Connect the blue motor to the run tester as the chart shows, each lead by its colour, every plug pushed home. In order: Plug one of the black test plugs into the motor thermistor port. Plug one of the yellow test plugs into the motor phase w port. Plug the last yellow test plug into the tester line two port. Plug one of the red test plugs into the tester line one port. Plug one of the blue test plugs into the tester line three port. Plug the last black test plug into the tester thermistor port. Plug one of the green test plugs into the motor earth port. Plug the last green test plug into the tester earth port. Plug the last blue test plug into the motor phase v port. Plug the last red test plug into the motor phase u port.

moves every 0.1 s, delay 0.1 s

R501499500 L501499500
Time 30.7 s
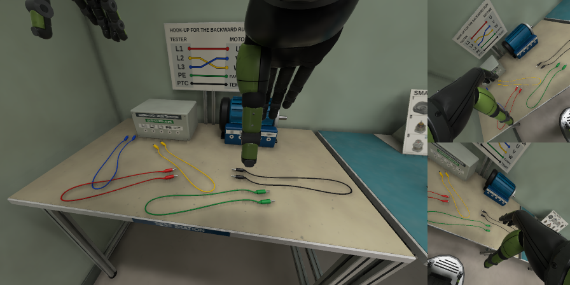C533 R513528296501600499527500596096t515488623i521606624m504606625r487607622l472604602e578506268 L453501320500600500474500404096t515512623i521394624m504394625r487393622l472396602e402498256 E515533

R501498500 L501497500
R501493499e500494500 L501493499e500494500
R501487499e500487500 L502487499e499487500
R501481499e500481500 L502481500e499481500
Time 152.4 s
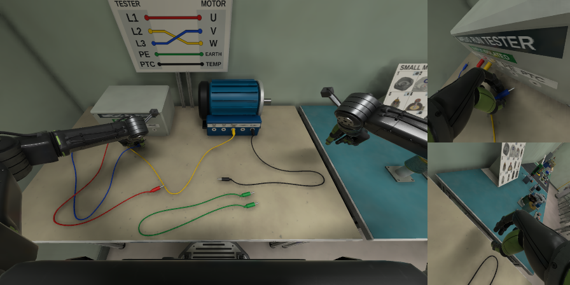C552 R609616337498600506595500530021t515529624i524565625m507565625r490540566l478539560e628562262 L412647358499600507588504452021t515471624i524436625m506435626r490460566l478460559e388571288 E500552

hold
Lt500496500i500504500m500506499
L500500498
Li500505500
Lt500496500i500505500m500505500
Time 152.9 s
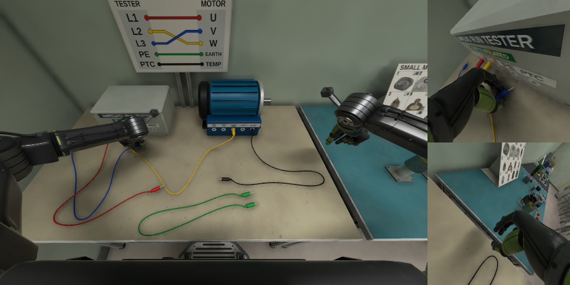C552 R609616337498600506595500530021t515529624i524565625m507565625r490540566l478539560e628562263 L413647358500600507588504452014t515469624i524439625m506440625r490460566l478460559e388571288 E500552

L499500499t500496500i500505500
Lt500498500i500505500m500504500
Lt500496499i499502499m500501499
Lt501490497i498504498m500503498r500500498l501500498
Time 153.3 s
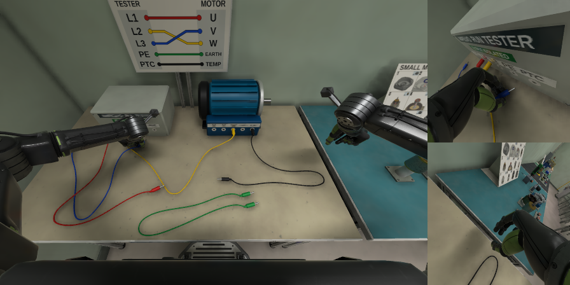C552 R609616337498600506595500530021t515529624i524565625m507565625r490540566l478539560e628562263 L413647358500600507588504452011t515468625i525442626m506443626r490460566l478460559e388571288 E500552

Lt502483494i498506497m499506496r500500497
Lt502482494i499507497m499507497l501500497
Li499508497r500500497
Lm500508497r500500497l500500498
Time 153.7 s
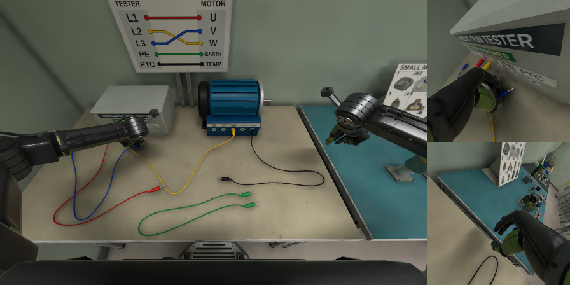C552 R609616337498600505595500530021t515529624i524565625m507565625r490540566l478539560e628562263 L413647358500600507588504452009t515466624i524442625m506443625r490460564l479460557e388571288 E500552

L499499499t501482494i498509497r500500497l500500498
L499494499i498510497m500509496r500500497l500500498
L499487499t501481494r500500497l500499498
L500476499t501487496i499507498m500506497l500499498e497488500
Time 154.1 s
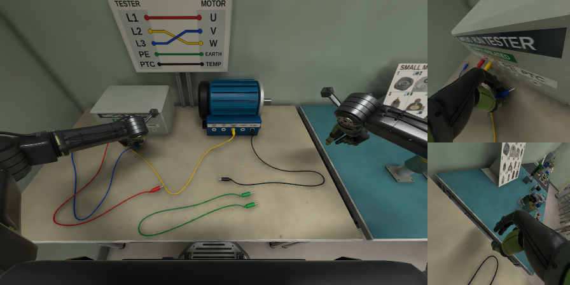C552 R609616337498600505595500530021t515529624i524565625m507565625r490540566l478539560e628562262 L412646358499600507588504452008t515466624i524443625m506443625r490460560l479460554e388571288 E500552

L500470499500499499500r500499497l500499498e495486498
L498475496502494496500l500499498e494489496
L495485493504489493500m499507497l500499498
L494492491505486491500r499499499
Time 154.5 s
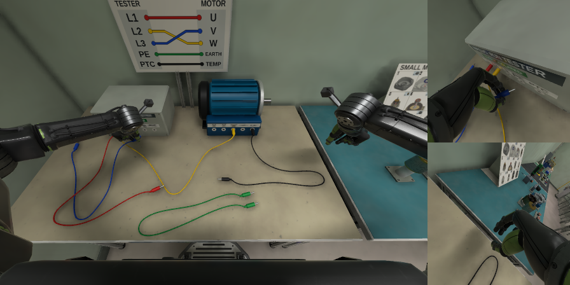C552 R609616337498600505595500530021t515529624i524565625m507565625r490540566l478539560e628562262 L412636357503600509590501457009t515466624i524443625m507442625r490459557l478459552e386565286 E500552

L492495490505485491500
L492496489506485492500
L493497489506485492500t502487496r500498499
L493500489507485492500
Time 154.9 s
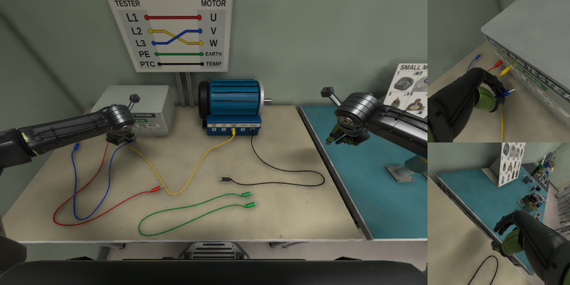C552 R609615337498600505595500530021t515529624i524565625m507565625r490540566l478539560e628562262 L410634353512597520597492478008t514466624i524443625m506443625r490459556l478458551e382565281 E500552

L493502489507485493500
L495502491506488494500
L496502493504491496500
L498501495503494498500
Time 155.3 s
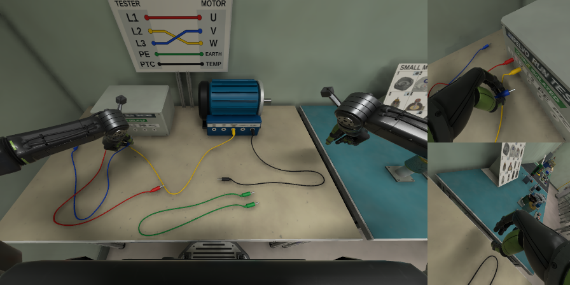C552 R609615337498600506595500530021t515529624i524565625m507565625r490540566l478539560e628562263 L407635350516593532599484497008t515466624i524443625m506443625r490457556l478458551e379567277 E500552

L499500497
hold
hold
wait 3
L499501508493499499500
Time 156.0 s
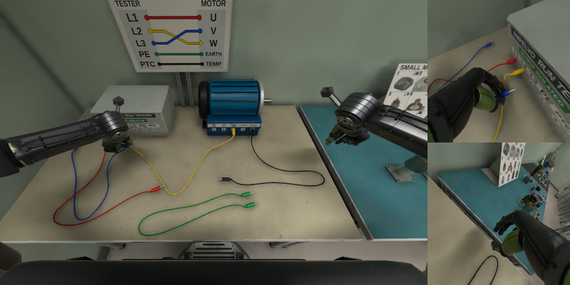C552 R609615337498600505595500530021t515529624i524565625m507565625r490540566l478539560e628562263 L407635349516593534599483500008t515466624i524443625m506443625r490457556l478458551e378567276 E500552

L499502516486498499500
L500501520482498499500t503486495i498507497
L500501520483498499500t503487496e527498532
L500500517488499500500
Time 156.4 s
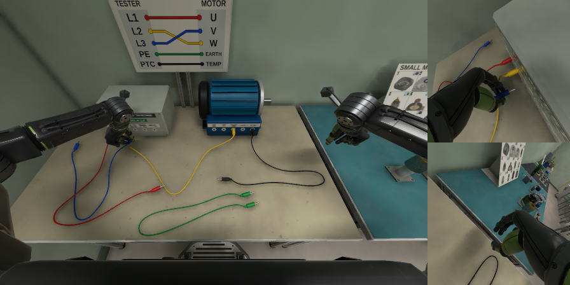C552 R609615337498600505595500530021t515529624i524565625m507565625r490540566l478539560e628562263 L407636356517597514598482507008t515466624i524443625m506443625r490457556l478458551e384568284 E500552

L499499512494499500500
L499499507
L499499504500500500500
L499499503t502487496
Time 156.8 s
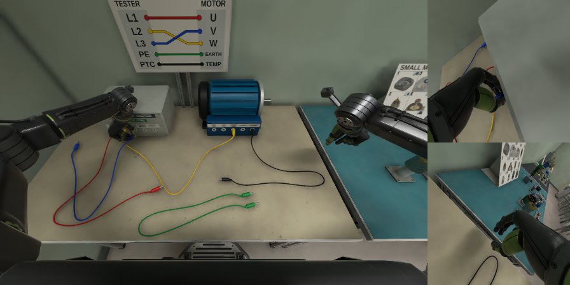C552 R609616337498600506595500530021t515529624i524565625m507565625r490540566l478539560e628562262 L406637360517598506598482510008t515466624i524443625m506443625r490457556l478458551e391567291 E500552

L500499503
L500499503
L500499502
hold
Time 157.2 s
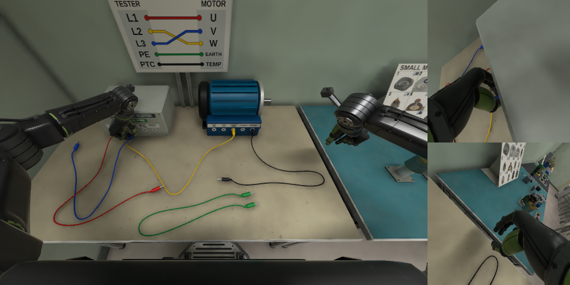C552 R609616337498600505595500530021t515529624i524565625m507565625r490540566l478539560e628562262 L406637362517598506598482509008t515466624i524443625m506443625r490457556l478458551e393568293 E500552

Lt503485495m500508496
Lt503483494i498508497m500509496
Lt503481493i498509496m499510495
hold
L499499498
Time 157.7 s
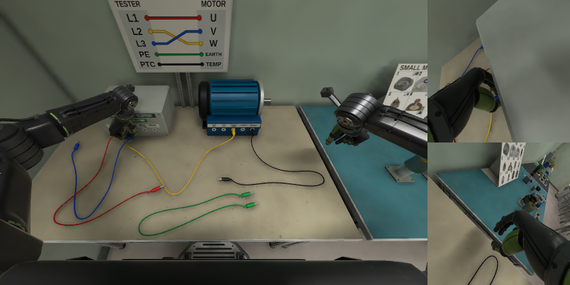C552 R609616337498600506595500530021t515529624i524565625m507565625r490540566l478539560e628562263 L406637362517598506598482509008t515466624i523443625m506443625r490457556l478458551e393568293 E500552

L499499496i498509497
L499498496t503485495i499508497m501508496
L499497497t502488496i499507498m501506497
L500497499
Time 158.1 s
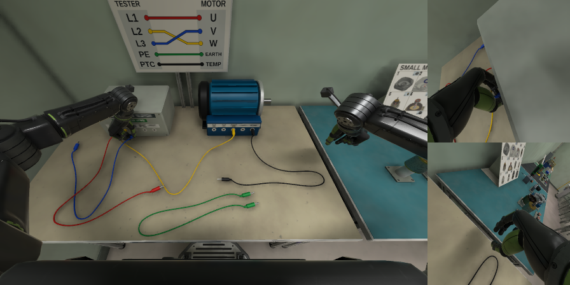C552 R609616337498600505595500530021t515529624i524565625m507565625r490540566l478539560e628562262 L406637361517598506598482509007t516465624i524442625m506444625r490457556l478458551e392568292 E500552

L500498501t500488496
L500499502
L500499502
hold
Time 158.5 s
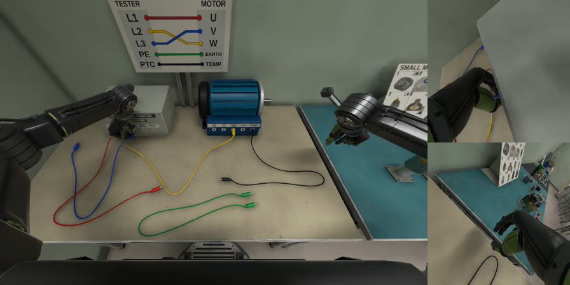C552 R609616337498600506595500530021t515529624i524565625m507565625r490540566l478539560e628562262 L406636362517598506598482509008t515466624i524443625m506443625r490457556l478458551e392568292 E500552

hold
hold
L499499501500499500500t501485495i498509497m499508496
L499500503500497500500t501484495
L500500505
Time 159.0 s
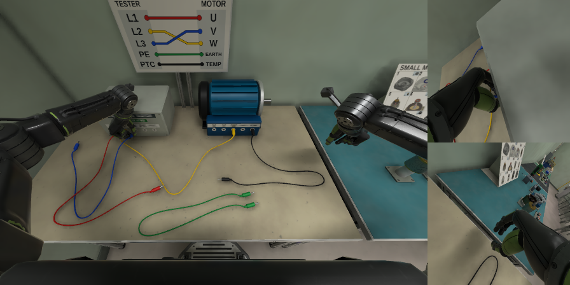C552 R609616337498600506595500530021t515529624i524565625m507565625r490540566l478539560e628562262 L406636363517598506598483511007t514466624i524443625m506443625r490457556l478458551e394568294 E500552

L501499506t503481493i498509496m500510495
Lt504479492i498510496m500511494
Lt505477491i498511496m500513494
L501499504501500500500
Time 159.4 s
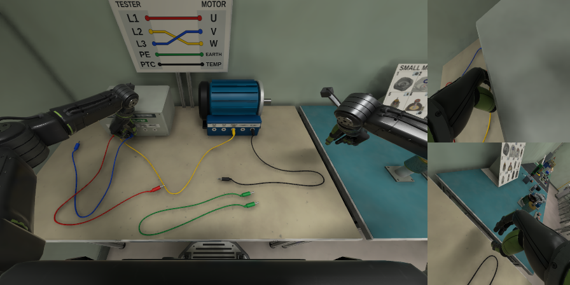C552 R609616337498600506595500530021t515529624i524565625m507565625r490540566l478539560e628562263 L406637364517598506598483512007t513465624i524444625m506443625r490457556l478458551e395568295 E500552

hold
Lm499513493
L502498503501500499500
L502497501501498499500
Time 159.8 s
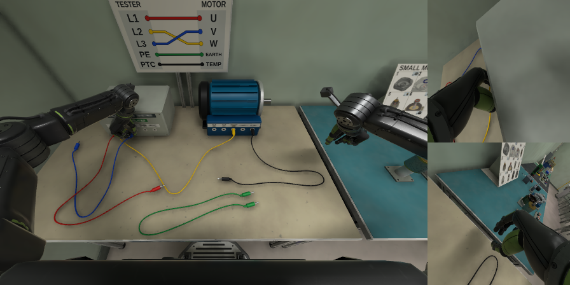C552 R609616338498600506595500530021t515529624i524565625m507565625r490540566l478539560e628562263 L406637364516598506598483513007t513465624i524444625m507442625r490457556l478458551e395568295 E500552

L503497499501497500500
L503498500501498500500
L502498502
L501497504
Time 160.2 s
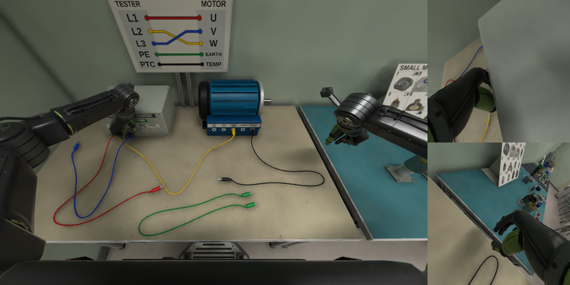C552 R609616337498600505595500530021t515529624i524565625m507565625r490540566l478539560e628562263 L406637363517598507597483516007t514465624i524443625m507443625r490457556l478458551e395568295 E500552

L502498505501500500500
L502498505t505477491m498514493
hold
hold
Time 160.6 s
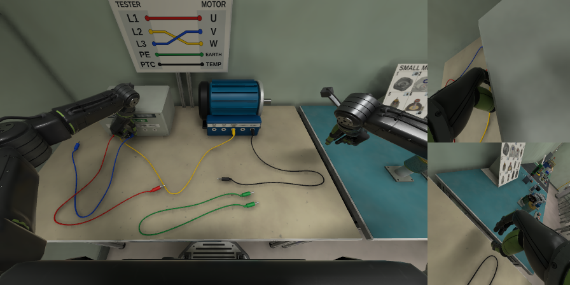C552 R609616338498600506595500530021t515529624i524565625m507565625r490540566l478539560e628562263 L406637364516598507597483517007t514465624i524443625m507443625r490457556l478458551e396568296 E500552

L501498501
L501497499
hold
L501498502
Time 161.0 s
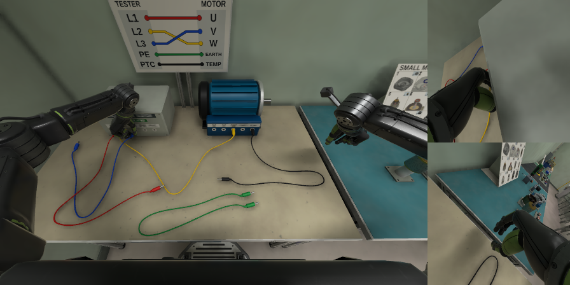C552 R609616337498600505595500530021t515529624i524565625m507565625r490540566l478539560e628562263 L407637363516598507597483517007t515465624i524443625m506443625r490457556l478458551e395568295 E500552

L501498503501499500500
L502498504t506478491i497512495
hold
L501498504
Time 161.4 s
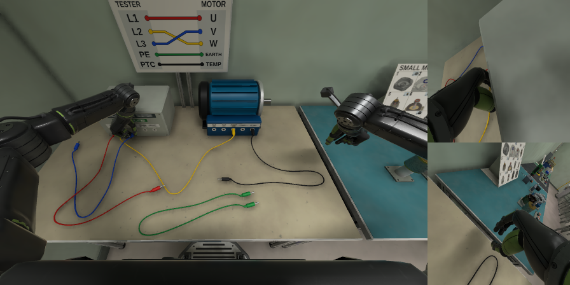C552 R609616337498600506595500530021t515529624i524565625m507565625r490540566l478539560e628562263 L407637364516598507597483518007t514465624i524443625m506443625r490457556l478458551e396568296 E500552

hold
hold
L501498499501501500500
L501498495t507480492i498511495m499513493
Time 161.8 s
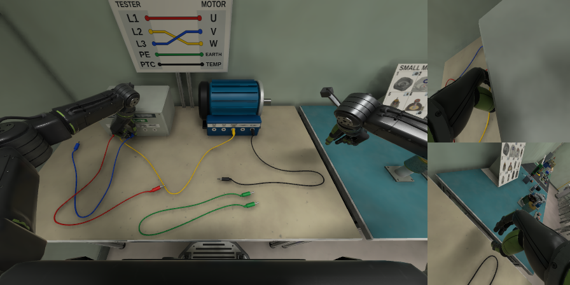C552 R609616338498600506595500530021t515529624i524565625m507565625r490540566l478539560e628562263 L407637364516598507597483518007t514465624i524443625m506443625r490457556l478458551e396569296 E500552

L500498492500501499500t506481493i498511496m499512494
L500498489t504484495i498509497m499510495
L499498490500500500500t500485495i497508497m500506497
Lt499486496
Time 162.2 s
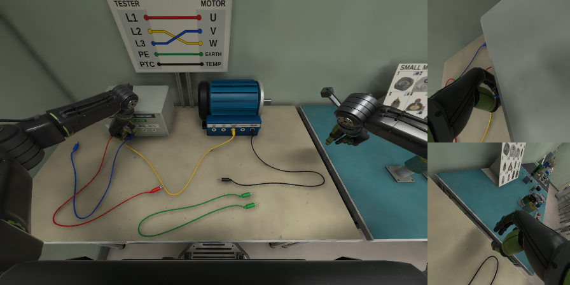C552 R609616337498600505595500530021t515529624i524565625m507565625r490540566l478539560e628562262 L407636360517598507597482516007t518466624i525442626m506445624r490457556l478458551e393568292 E500552

Lm500505498
hold
hold
hold
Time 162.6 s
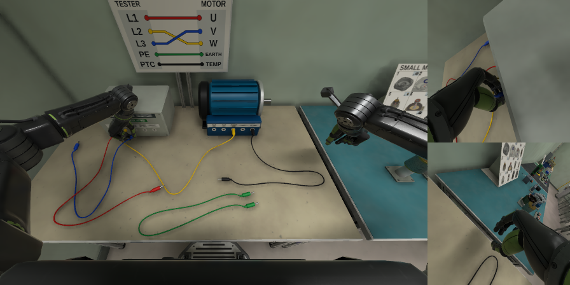C552 R609616337498600505595500530021t515529624i524565625m507565625r490540566l478539560e628562262 L407636360517598507597482516007t516466624i523443625m506444625r490457556l478458551e392568292 E500552

L500498492505502501500e491496493
L500498484510504502500
L499498479514505501500t501485495
L499499478515505501500t501483494i499509497m500507497
